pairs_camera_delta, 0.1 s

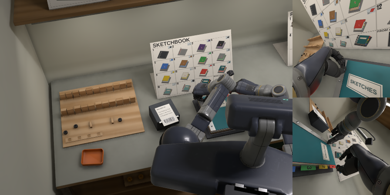R 431 -18 1707, -28 17 95, -87 -45 -17, 9, tips 15 30 124, 15 64 126, 6 44 74, -10 40 66, -21 39 60. L 279 6 1743, 4 63 77, 78 46 -41, 12, tips 17 -32 124, 24 -59 125, 6 -60 125, -10 -40 63, -21 -39 57. Base. Camera 1422, -4 -63 -77

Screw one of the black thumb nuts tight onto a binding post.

R: position x=+0 y=+0 z=+0 rotation rx=+0.0 ry=+0.1 rz=+0.0 thumb thumb_x=+0 thumb_y=+0 thumb_z=+0 index index_x=+0 index_y=+0 index_z=+0 middle middle_x=+0 middle_y=+0 middle_z=+0 ring ring_x=+0 ring_y=+0 ring_z=+0 little little_x=+0 little_y=+0 little_z=+0 | L: position x=-1 y=+2 z=+1 rotation rx=+1.0 ry=+16.2 rz=+19.8 grip=-12 thumb thumb_x=+0 thumb_y=-11 thumb_z=-3 index index_x=-1 index_y=+5 index_z=-2 middle middle_x=+0 middle_y=+5 middle_z=-2 ring ring_x=+0 ring_y=+0 ring_z=-2 little little_x=+1 little_y=-1 little_z=-2 | base forward=+0 left=+0 turn_left=+0.0
